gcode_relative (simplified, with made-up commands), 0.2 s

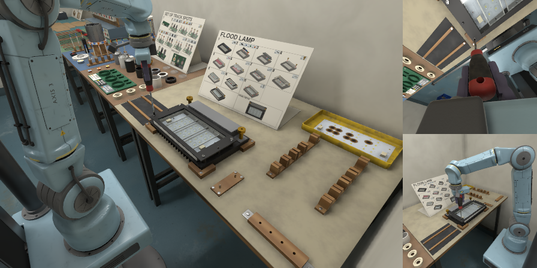R 398 201 215, 0 0 -100, -44 -90 0, 31. Base. Camera 99 -479 499, 48 63 -61, 78 -63 -3

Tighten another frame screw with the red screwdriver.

G91 G1 X0.5 Y-0.2 Z0.0 A0.0 B0.0 C-0.8 S25.3
